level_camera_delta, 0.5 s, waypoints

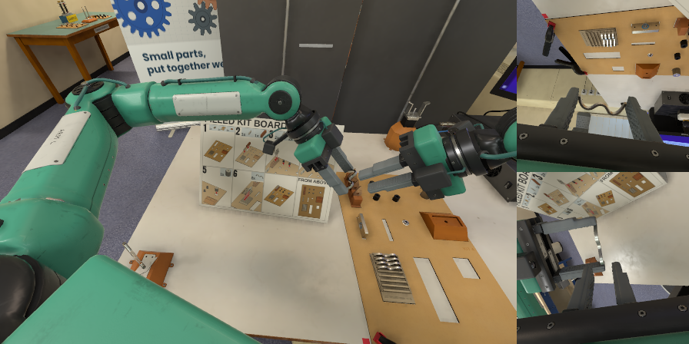R 210 305 291, -65 71 29, 64 71 -29, 24. L 178 335 330, 65 70 -30, 41 0 91, 62. Base. Camera 1387, 0 70 72, 100 0 0

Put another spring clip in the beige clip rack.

R500500501 L500500501500500500496 B599537348
